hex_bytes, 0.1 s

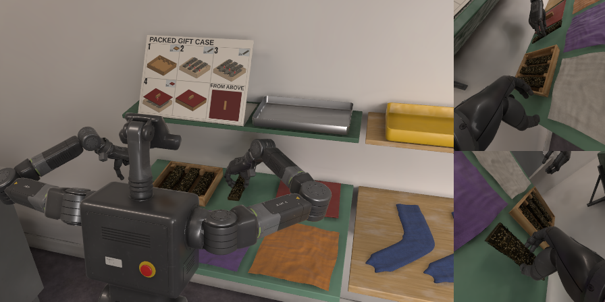R 2 964 1401, 7 97 23, -95 0 30, 34, tips 14 21 124, 25 71 126, 6 69 124, -10 42 58, -22 41 52. L -416 900 1403, 2 100 9, -89 6 -45, 46, tips 15 -16 125, 24 -77 125, 7 -77 126, -10 -40 66, -21 -39 59. Base. Camera 1788, -2 50 86, 100 5 0

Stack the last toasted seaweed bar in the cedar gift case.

7ED8BB801800800800CD380080080080080080080080080080080080080080080080080080080080080084F800800800800800800800800800800800800800800800800800800
